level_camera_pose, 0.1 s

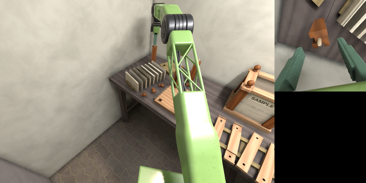R 154 481 1074, 0 100 1, -11 1 -99, 65. Base. Camera 723, 0 71 70, 100 0 0
R539620519500600501489501401065 B500500500

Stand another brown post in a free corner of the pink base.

R539626519500600501487501401065
